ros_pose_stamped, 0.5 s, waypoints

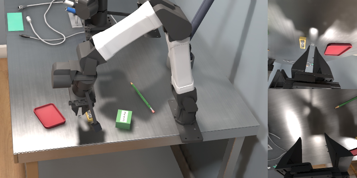R 269 1 102, -3 0 -100, -5 100 0, 75. L 396 274 24, 9 -50 -86, 99 13 3, 18. Camera 492 1324 939, -19 -77 -61, -98 17 9
right_pose: {position: {x: 0.2687, y: 0.0014, z: 0.1024}, orientation: {x: 0.025, y: -1.000, z: 0.001, w: 0.014}}
right_gripper: {position: 0.0750}
left_pose: {position: {x: 0.3963, y: 0.2736, z: 0.0243}, orientation: {x: 0.637, y: 0.724, z: -0.163, w: 0.206}}
left_gripper: {position: 0.0177}

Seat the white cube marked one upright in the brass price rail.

right_pose: {position: {x: 0.2685, y: 0.0016, z: 0.1024}, orientation: {x: 0.025, y: -1.000, z: 0.001, w: 0.014}}
left_pose: {position: {x: 0.3802, y: 0.2584, z: 0.0350}, orientation: {x: 0.637, y: 0.725, z: -0.163, w: 0.206}}
left_gripper: {position: 0.0000}
